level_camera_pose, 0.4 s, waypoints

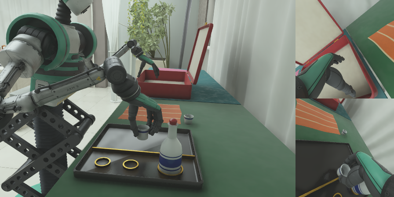R -6 271 592, 1 100 -1, 78 0 63, 30, tips 15 24 124, 21 69 126, 4 68 125, -12 62 122, -28 65 110. L 9 225 1316, 0 100 0, -100 0 1, 96, tips 15 12 123, 21 -106 124, 4 -106 125, -13 -107 122, -28 -104 102. Base. Camera 351, 1 27 96, 100 -4 0
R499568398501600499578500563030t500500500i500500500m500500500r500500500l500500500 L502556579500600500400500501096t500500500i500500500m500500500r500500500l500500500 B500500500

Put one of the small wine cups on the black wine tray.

R476570389499600499572501570015t502520495i499485496m500493498
